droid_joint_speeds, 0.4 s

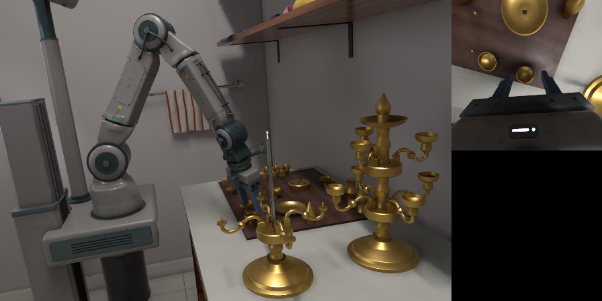R joints 3 23 -21 131 42 24 -78, 450 -121 71, 20 6 -98, 32 -95 0, 61. Torso joints 511. Base. Camera 209 -1083 479, 18 96 -23, 97 -21 -10

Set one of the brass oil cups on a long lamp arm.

[0.02, 0.01, 0.02, 0.00, 0.02, 0.00, -0.03, 0.44, 0.000, 0.000, 0.000, 0.000]
